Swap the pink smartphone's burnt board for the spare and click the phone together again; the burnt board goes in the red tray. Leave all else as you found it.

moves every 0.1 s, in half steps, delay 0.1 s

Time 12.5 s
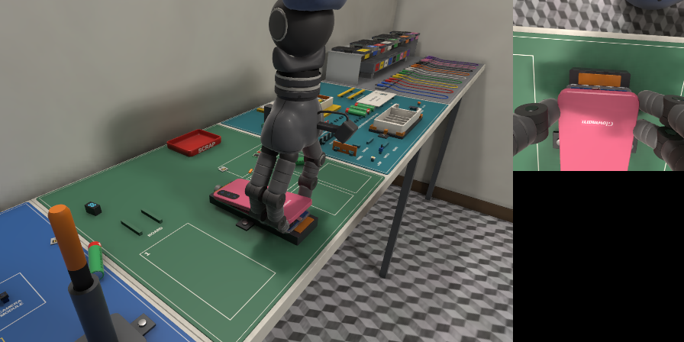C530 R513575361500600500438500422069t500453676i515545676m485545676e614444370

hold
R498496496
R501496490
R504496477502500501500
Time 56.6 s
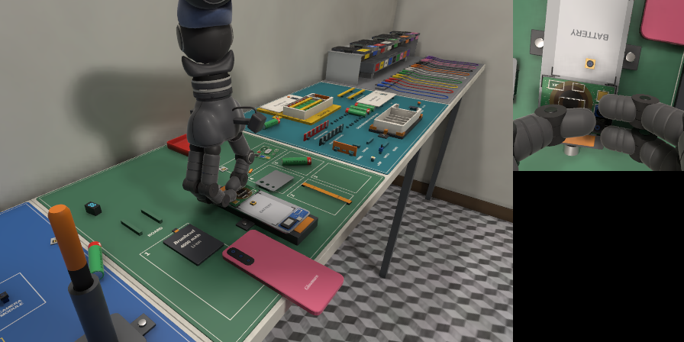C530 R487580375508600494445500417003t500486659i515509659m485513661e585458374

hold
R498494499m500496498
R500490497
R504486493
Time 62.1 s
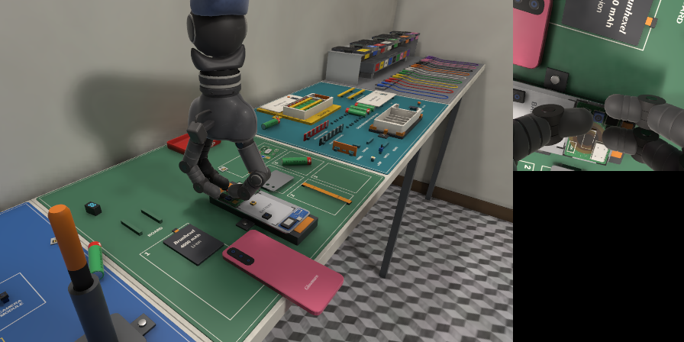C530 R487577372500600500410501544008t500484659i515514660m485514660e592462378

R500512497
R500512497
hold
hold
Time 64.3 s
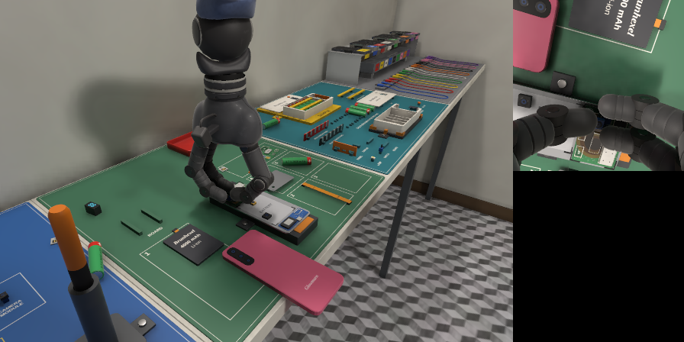C530 R490578370500600500411500546001t500487659i515509659m485512661e594463379

R525506477
R510510488
R502512494498502499500
R500506497
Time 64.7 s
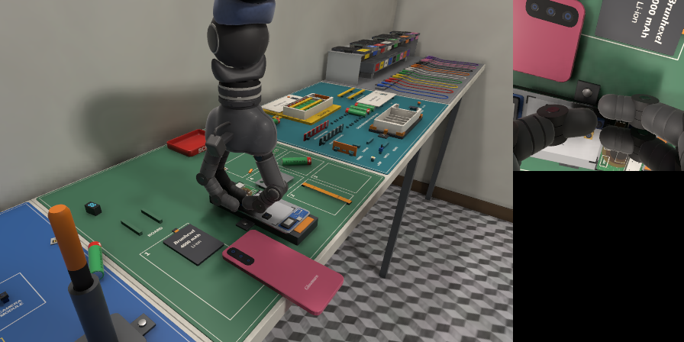C530 R494580366500600500412500547001t500487659i515509659m485512661e598463380

R500502497
hold
hold
hold
Rt500501500m500498499
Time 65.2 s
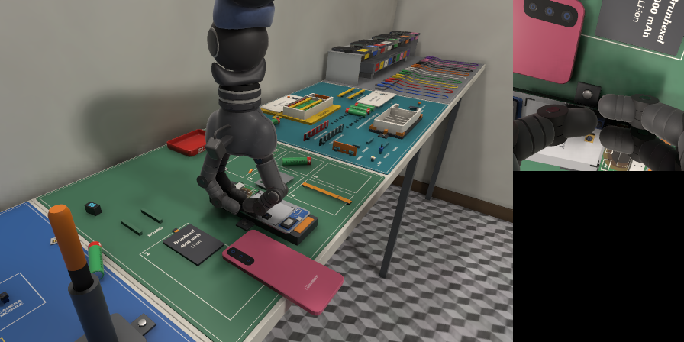C530 R494581366500600499412500548001t500487659i515509659m485512661e598464381

Rt500501500m500499500
Rt500498500i500502500m500502500
Rt500497500i500503500m500503500
Ri500503500m500504500
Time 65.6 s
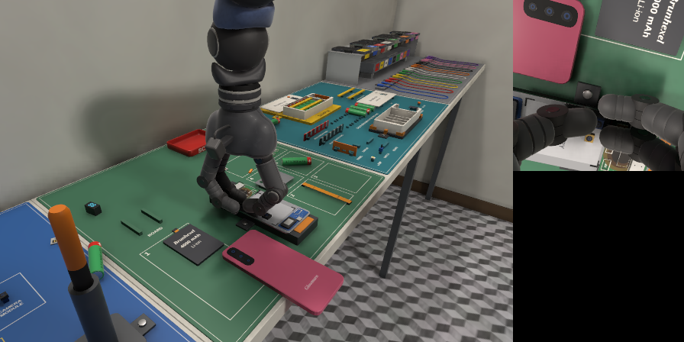C530 R494581366500600499412500548001t500487659i515509659m485512661e598464381

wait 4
Rm500502501
hold
hold
R500492497
R498484499t500496500i500505500m500505501
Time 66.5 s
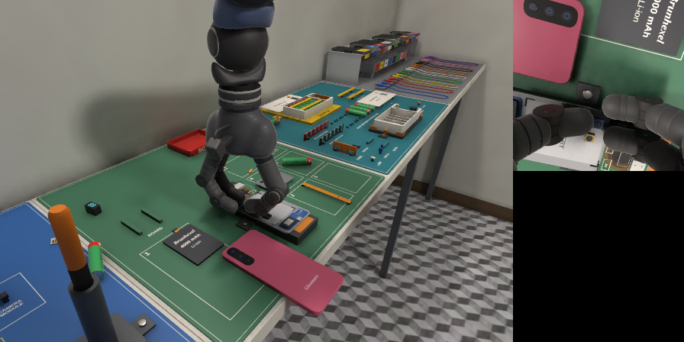C530 R494581366500600499412500548007t500484659i515512659m485515660e598464381

R498480506500504500500m500503500
R499480517503510500500m500501499
R499486541503520500500i500502501
R498494561500530500500e507506504
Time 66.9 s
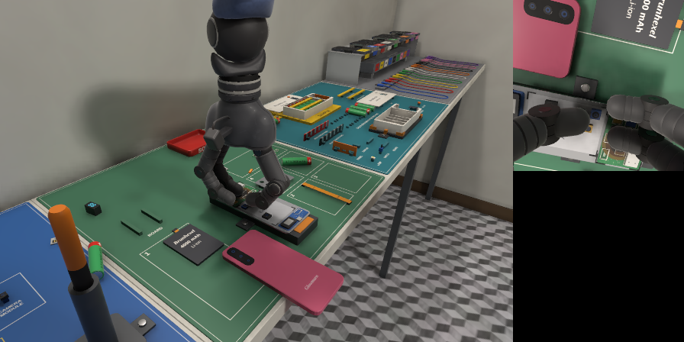C530 R494577368500600500414500551015t500480659i515517659m485519661e598463380

R497498571500536500500e502490494
R499498567500534500500i500501500e498484490
R498498546502524501500
R499502526502514501500
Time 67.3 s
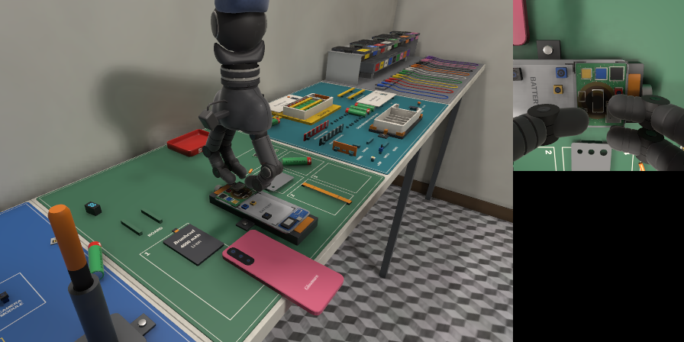C530 R494577382500600499428501569015t500480659i515517660m485518660e599461379

hold
R500498500501502498500
hold
hold
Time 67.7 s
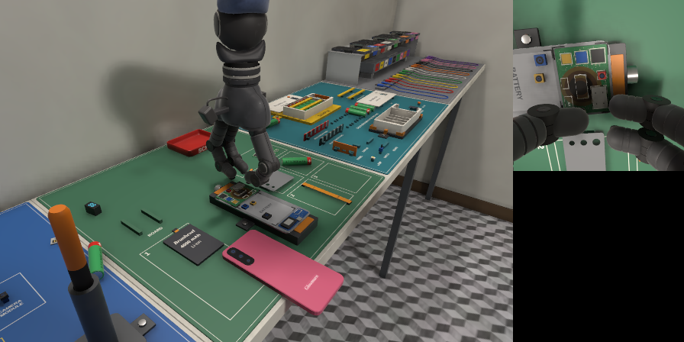C530 R494577386500600499433500574016t500480659i515518660m485518660e599461380

R498504499
R498510499
R498514499
R500512497
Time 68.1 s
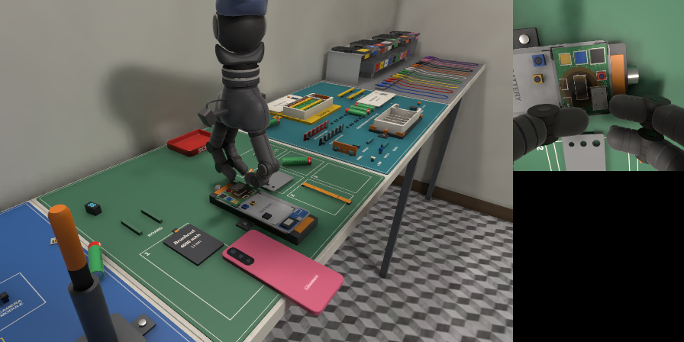C530 R494579386500600500433501574016t500480659i515518660m485518660e599462380

R500506497
hold
hold
Rt500505500i500496500m500496500
Ri500495500m500495500
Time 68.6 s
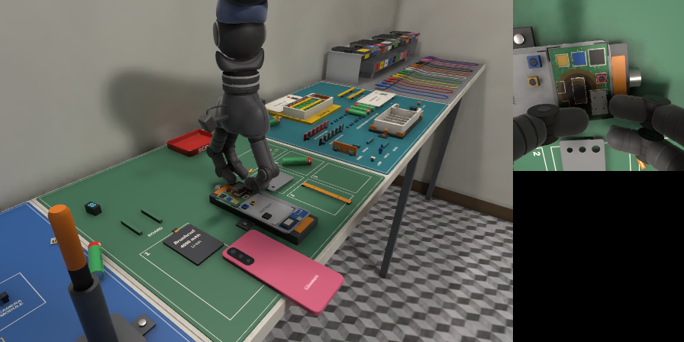C530 R494581386500600500433500574016t500480659i515518660m485518660e599463381

Rt500505500i500495500m500495500
Rt500504500i500495500m500495500
Rt500499500i500499500m500495500
Rt500499499i500500499m500495500
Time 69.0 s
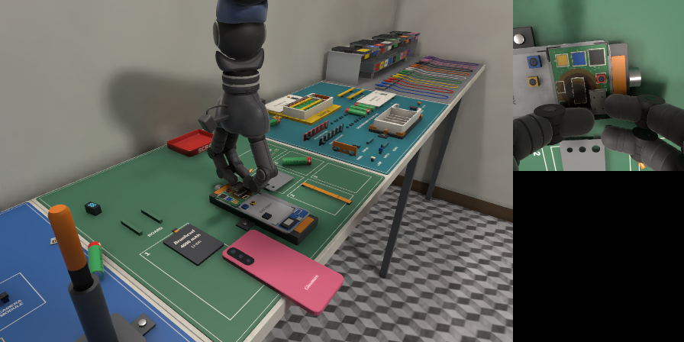C530 R494581386500600500433500574006t500485660i515514661m485513660e599463381

Rt500501499i500498499m500500499
Rt500503498i500497499m500500499
Ri500497499m500500499
Rt500503498
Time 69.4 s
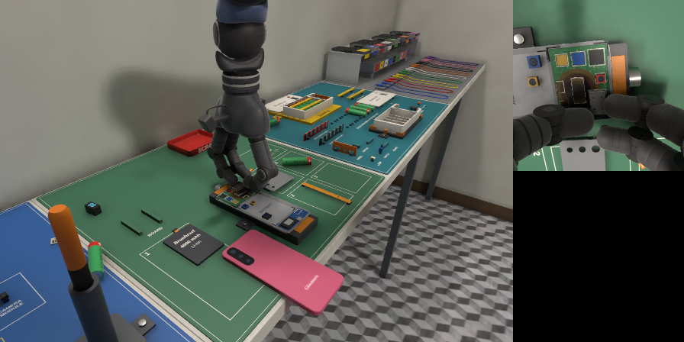C530 R494581386500600500433500574005t500485659i515514661m485510660e599463381

hold
Rt500503499i500496498
hold
hold
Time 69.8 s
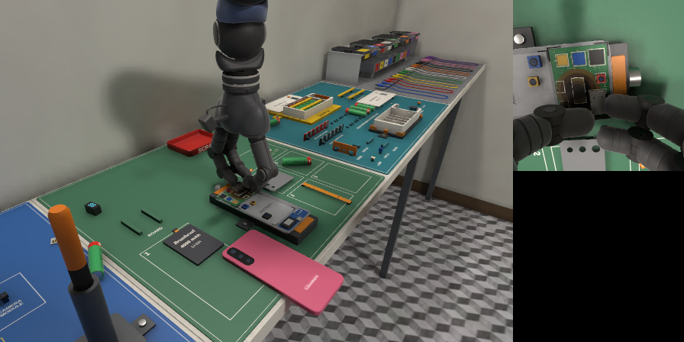C530 R494581386500600500433500574004t500485659i515514661m485510659e599463381

R498494499
R500490497
R502486494
R508484488502498501500
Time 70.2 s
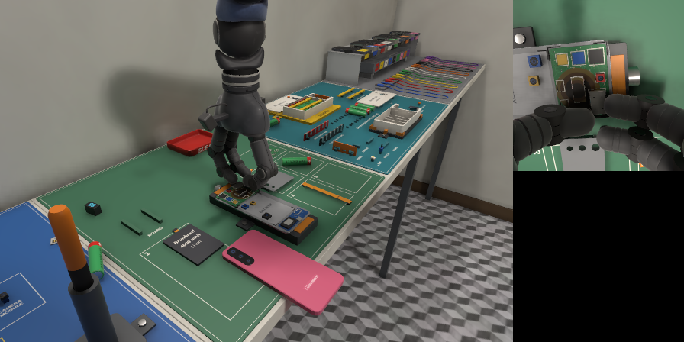C530 R494580386500600500433500574004t500485659i515514661m485510659e599463381

R519488474e520492498
R534494460500498500500e528492500
R545496447e539496504
R553498440498498499500e546496505
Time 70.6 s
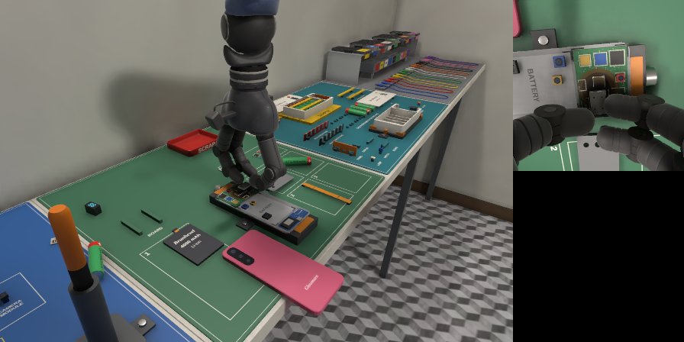C530 R498578381500600500432500573004t500485659i515514661m485510659e603461380

R549502445498496499500
R537504456
R523508470
R511510483
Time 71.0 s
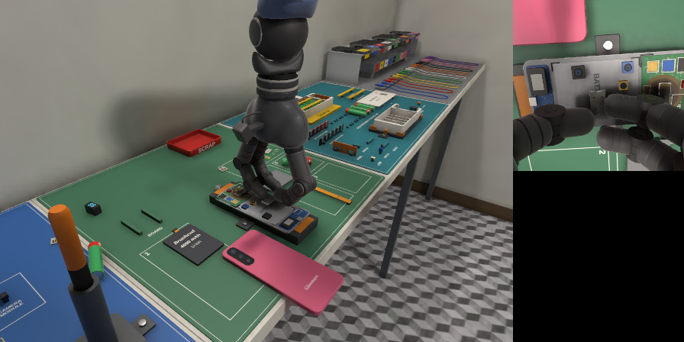C530 R508578370500600500430500572004t500485659i515514661m485510659e612460381

R504508493
R500506497
hold
hold
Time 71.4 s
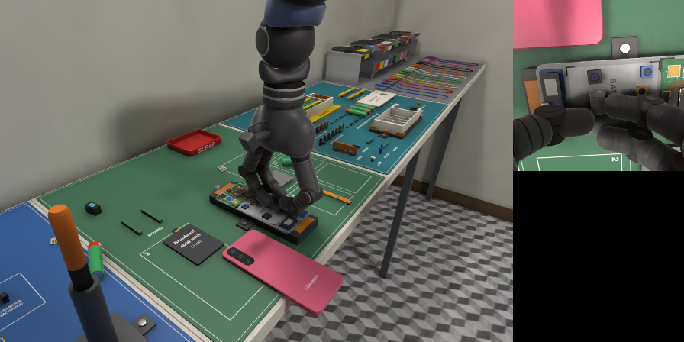C530 R510581369500600500430500572004t500485659i515514661m485510659e613461381

hold
Rt500501499i500498499
Rt500500499i500499500
Rt500498500i500502500m500502500
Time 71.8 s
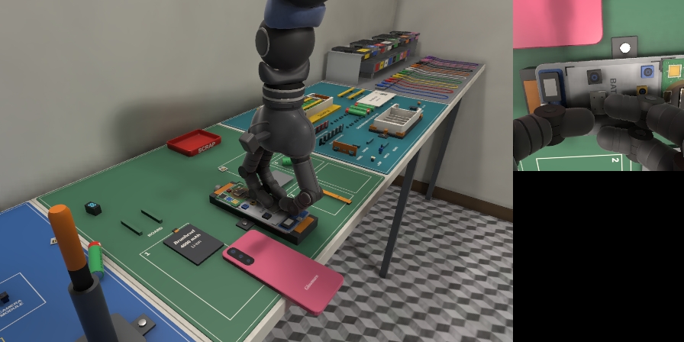C530 R510581369500600500430500572004t500485659i515514661m485510659e612461381

Rt500497500i500503500m500503500
Rt500495500i500505500m500507500
Rt500497500m500507501
R500498497
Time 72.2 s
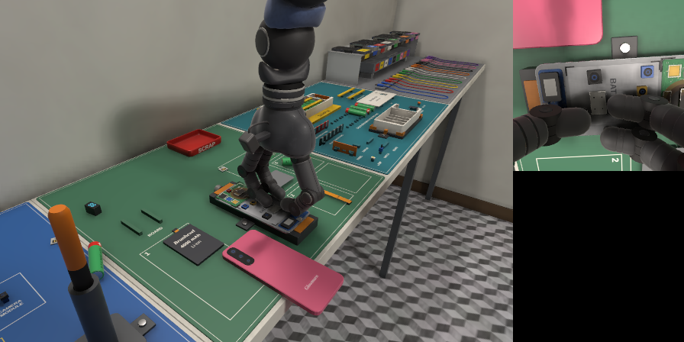C530 R510581369500600500430500572012t500481659i515517661m485514659e612461381

Ri500500499
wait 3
R500490497
R500484497t500505500i500496500m500496500
R496480499500494500500t500502499i500499500m500499500
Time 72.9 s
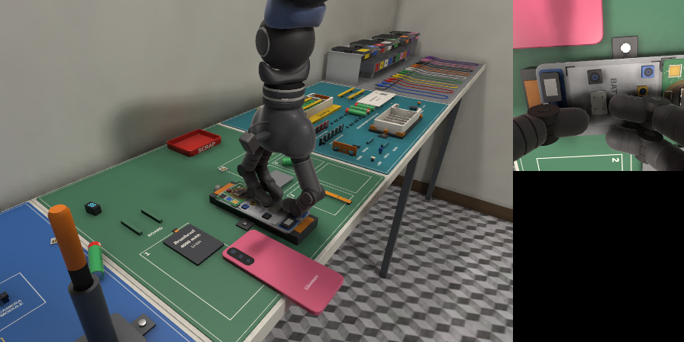C530 R510580369500600500430500572015t500480659i515518660m485518660e613461381

R492480501500486500500t500503498i500498499m500498499
R482486506500472500500t500500499i500499500m500499500e486488491
R474494512500456500500t500502499i500498499m500498499e475486489
R463498519500440500500t500501500e465488489
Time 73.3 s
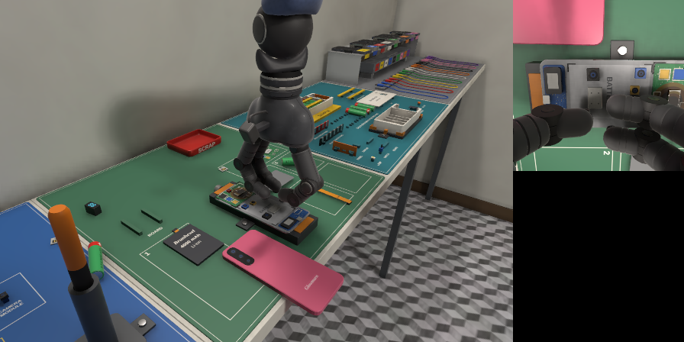C530 R509577369500600499425500567009t500484658i515516659m485516660e612459380

R455496522500428500500t500501501i500498500m500499500e459490486
R454498524502422501500i500500501e456490484
R454498521502420501500i500499501e456488484
R455498522500420500500t500501500m500499500e453488484
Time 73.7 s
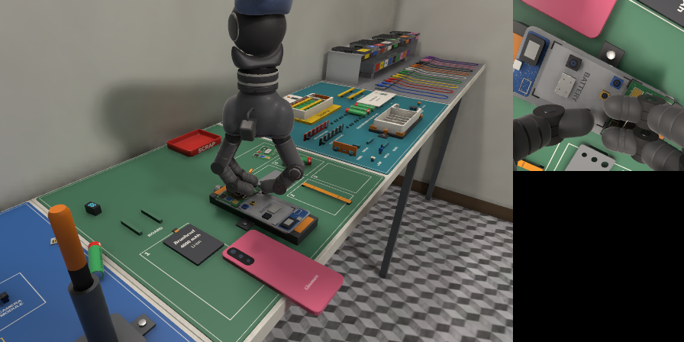C530 R501577374500600499403501526007t500485658i515514659m485514659e603455376

R452498522500420500500e453488481
R459498520502428501500e457490482
R465496517502440501500e465490483
R475498511502458501500
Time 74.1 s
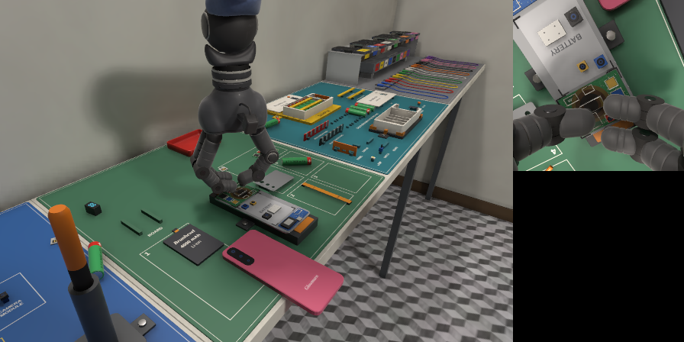C530 R490577380500600500407500463005t500485658i515513660m485513659e593452372

R485500506500474500500
hold
hold
R500498497502500501500
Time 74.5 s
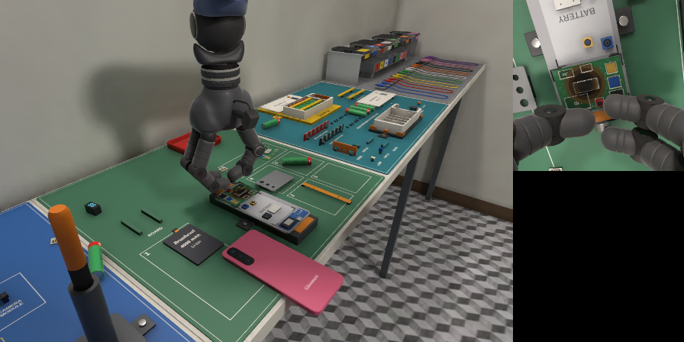C530 R486577382500600499418500443005t500485658i515513660m485513659e590451370

hold
hold
R497504497
R497510497500502500500
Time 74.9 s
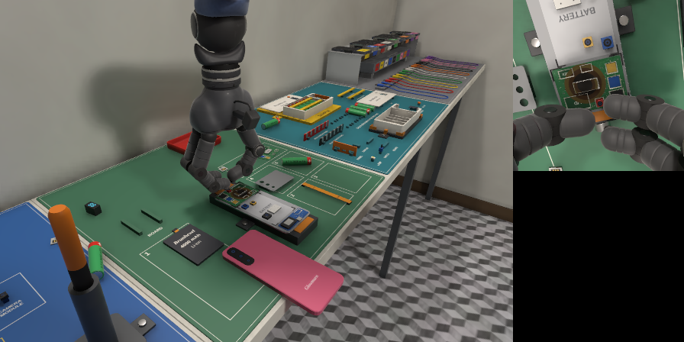C530 R486577382500600500418500443005t500485658i515513660m485513659e590451370

R500514497
R500512497
hold
hold
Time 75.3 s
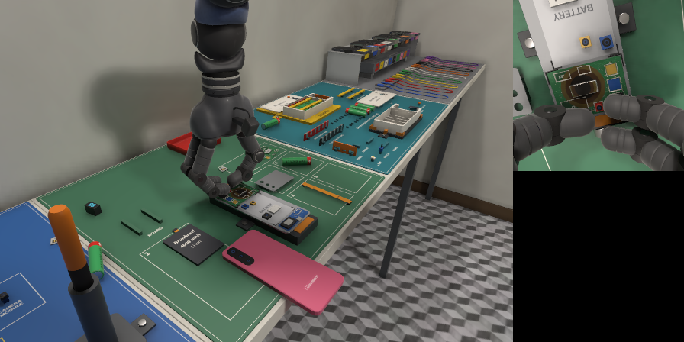C530 R486580382500600500417500444005t500485658i515513660m485513659e589453372

hold
Rt500504500i500495500m500496500
hold
Rt500504500i500495500m500496500
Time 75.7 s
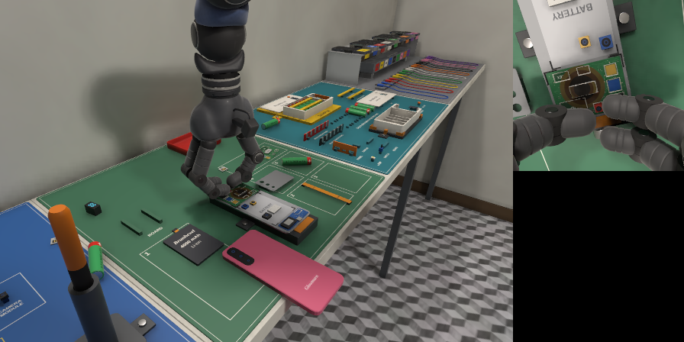C530 R486580382500600500417500444001t500487658i515511660m485511660e589453372

Rt500499500i500499499m500501500
Rt500501499i500498498m500500499
hold
Rt500502499i500498499m500499500
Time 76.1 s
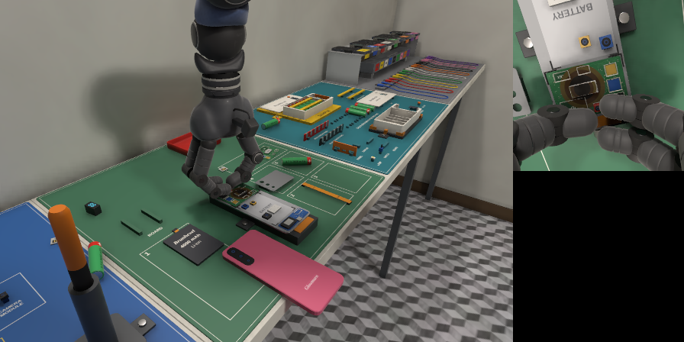C530 R486580382500600500417500444000t500488659i515510660m485510659e589453372

hold
hold
R500496497
R500492497
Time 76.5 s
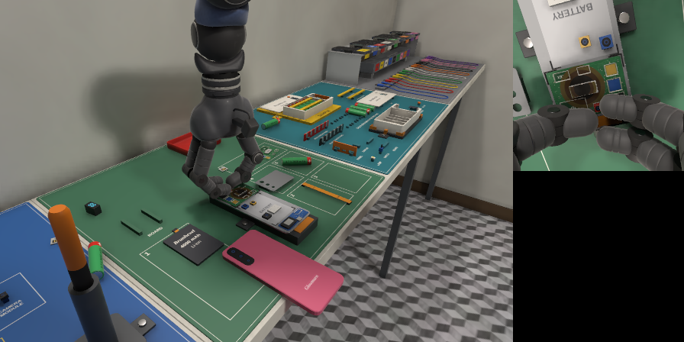C530 R486580382500600500417500444000t500488659i515510660m485509659e589453372

R503486497t500502499
R508484494
R523488488
R538494483500498500500
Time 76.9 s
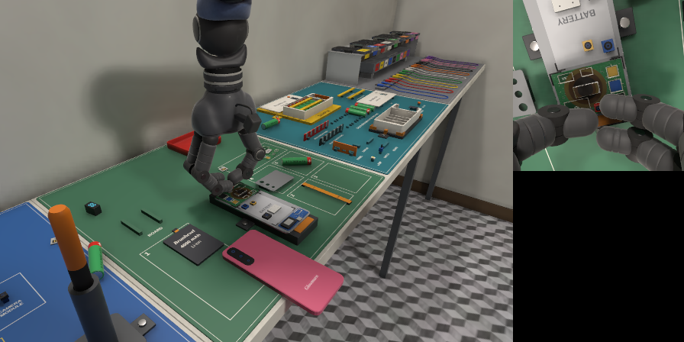C530 R488578381500600500417500444000t500488659i515510660m485509659e591452371

R553496477500496500500e544488503
R563498472
R557500472500498497500
R545504478498498499500
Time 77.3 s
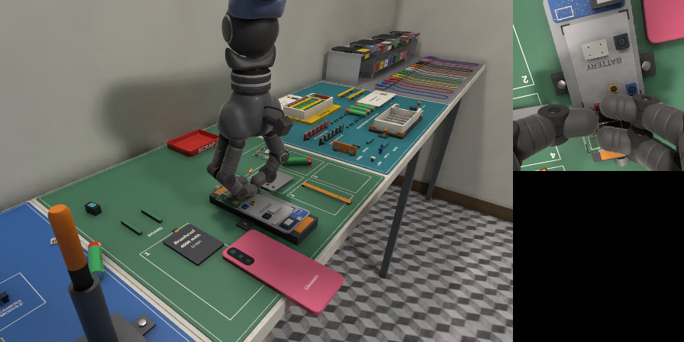C530 R499578376499600500418500443000t500488659i515510660m485509659e601449372

R526508488
R514510493
R504508495
R500506497
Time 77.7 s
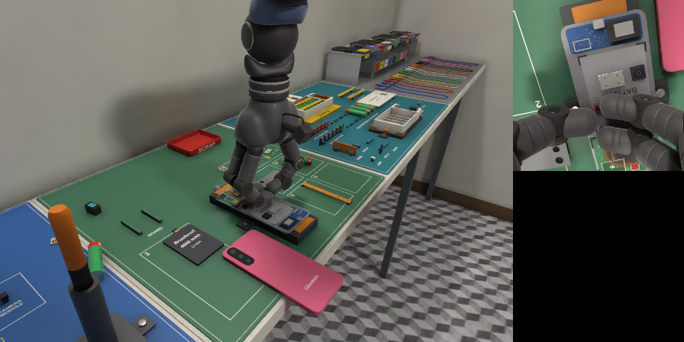C530 R505580374500600500419500442000t500488659i515510660m485509659e606450373

R500502497
hold
hold
hold
Rt500501499i500499499
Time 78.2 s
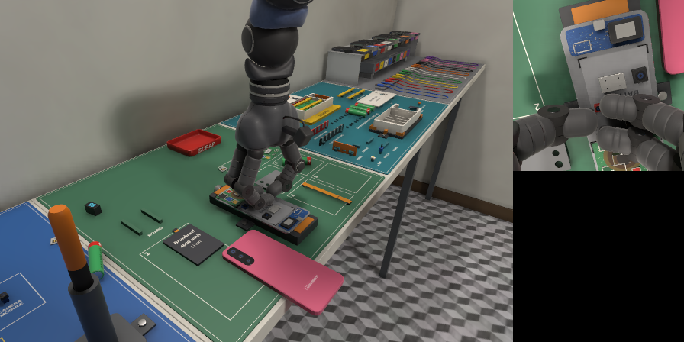C530 R505581374500600500419500442000t500488659i515510660m485509659e606450374

Rt500500499i500499500
Rt500498500i500502500m500502500
Rt500497500i500503500m500503500
hold
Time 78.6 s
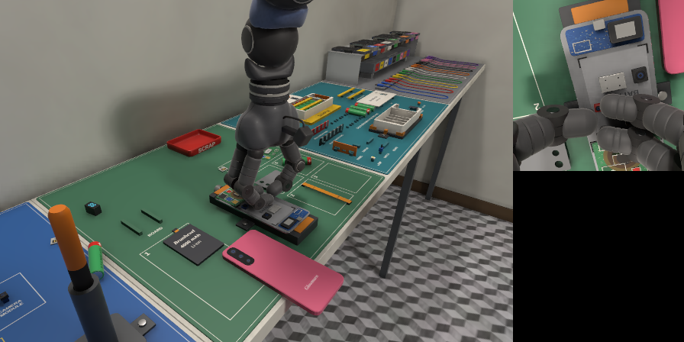C530 R505581374500600500419500442001t500487658i515511660m485510659e606450373

Rm500502500
Rm500502501
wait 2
R498492499
R498486499t500498500i500502499m500502500
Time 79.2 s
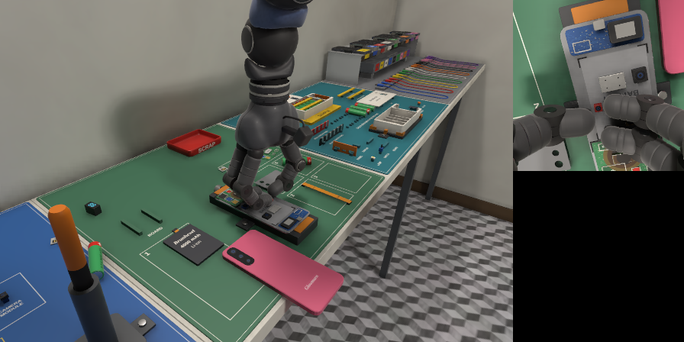C530 R505581374500600500419500442005t500485658i515513660m485513660e606450374

R497480497501504498500i500502500
R497478497501510498500i500502500
R492484501500524500500e497500497
R487494502500538500500e493510505
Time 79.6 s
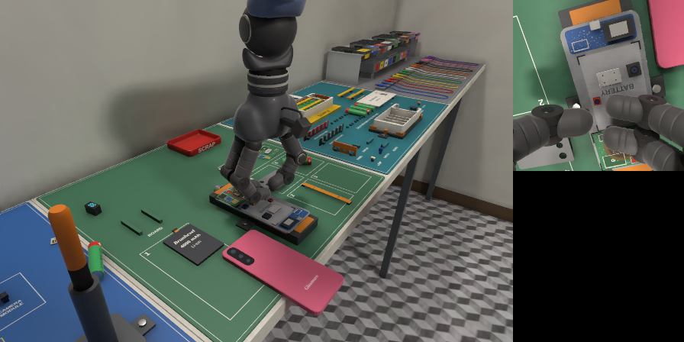C530 R504577374500600500416500446009t500483658i515515660m485515660e606449372

R482498503500554500500e487520512
R476498503502568501500e483524517
R474498506502574501500e481526516
R475498505500576500500e481528516
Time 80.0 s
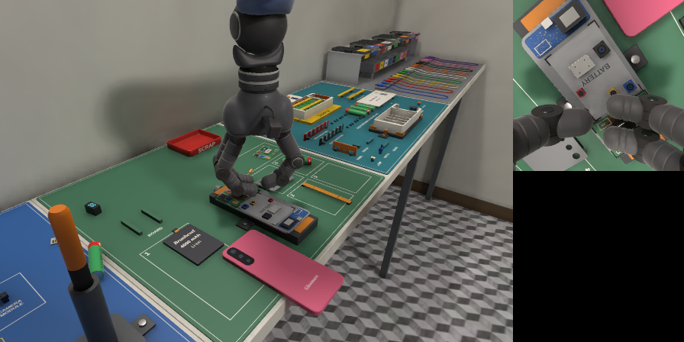C530 R500577376500600500401500487009t500483658i515515660m485515660e604451374

R475498505500576500500e481530516
R476496506503576500500e481528516
R479498506503566500500e483526514
R482498503500554500500e485522511
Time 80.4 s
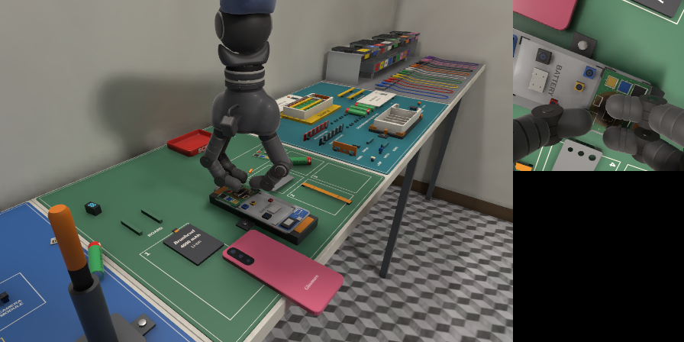C530 R495577378500600500409500541009t500483658i515515660m485515660e600457377

R489502501500538500500e491518508
R493502499502524501500e492514506
R496500499502512501500
hold
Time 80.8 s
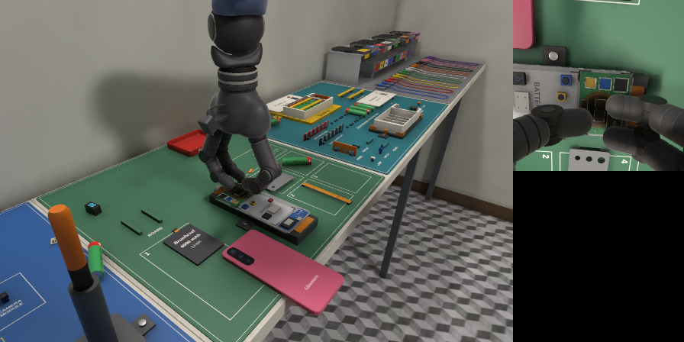C530 R493577378500600500422500563009t500483658i515515660m485515660e598460378

hold
hold
R500504497
R500510497500498500500
R500514497
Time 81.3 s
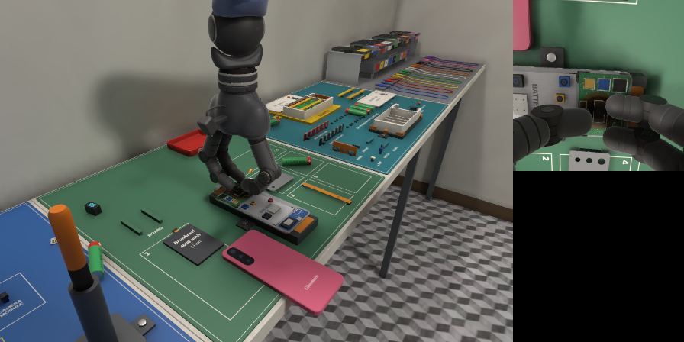C530 R493578378500600500422500563009t500483658i515515660m485515660e598460379

R500514497
hold
R498502496
hold
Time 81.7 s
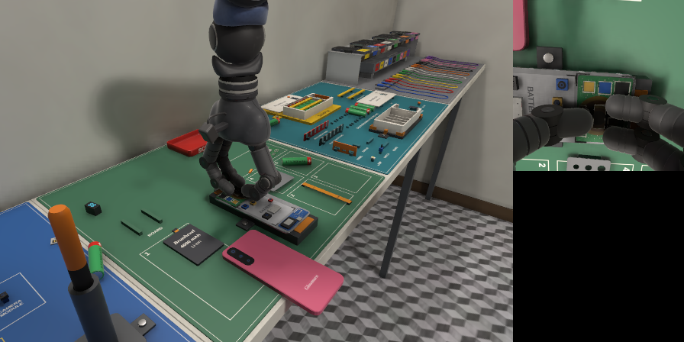C530 R493581378500600500422500562009t500483658i515515660m485515660e598462380

hold
Rt500504500i500496500m500496500
Rt500505500m500495500
Ri500495500
Rt500499500i500500501m500499500
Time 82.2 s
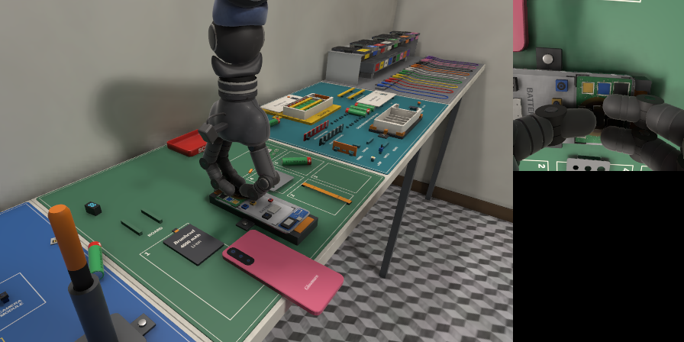C530 R493581378500600500422500562004t500486658i515513660m485513660e598462380

Rt500501499i500499499m500499499
Rt500503498i500497498m500497498
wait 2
R500498497
R500494497
R500490497
R501486498
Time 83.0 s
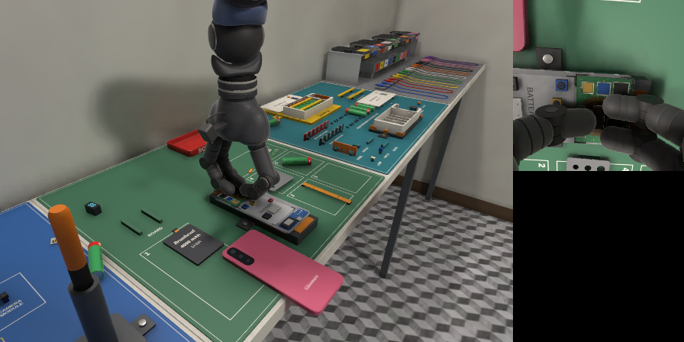C530 R493580378500600500422500562004t500486658i515513660m485513660e598462380

R497480503500496500500
R491478514500490500500
R483484530501476498500e479488488
R474492546501464498500e468490486
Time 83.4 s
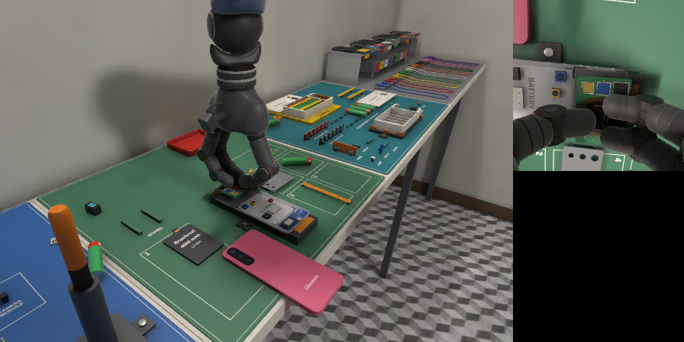C530 R492577380500600500420500560004t500486658i515513660m485513660e598460379

R463496563500450500500e459494486
R458498577500442500500e452498486
R455498585500436500500e442500482
R453498586502434501500e436502480
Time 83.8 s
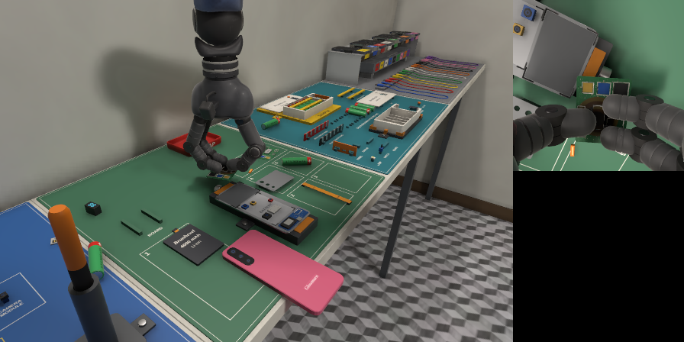C530 R486577393500600499404500529004t500486658i515513660m485513660e590458375

R453498586502434501500e432506479
R455498585502434501500e426510476
R452498585502434501500e420516474
R453498586502434501500e416524476
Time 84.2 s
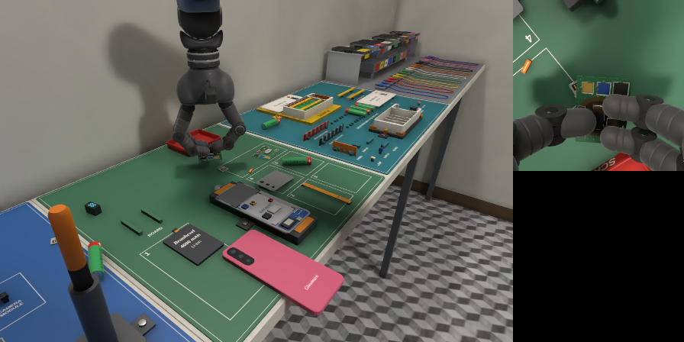C530 R476577412500600499402500481004t500486658i515513660m485513660e575458370

R455496585503434500500e419546487
R456498580504438501500e422566497
R463502568502448501500e429568497
R470502551502460501500e437560497
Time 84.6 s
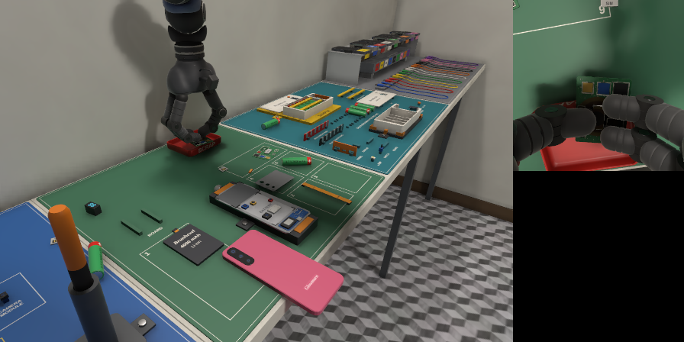C530 R466577433500600499425500434004t500486658i515513660m485513660e559466367

R481504531503474500500e457548498
R490506515503486500500e473536501
R496504505503494500500e483524501
hold
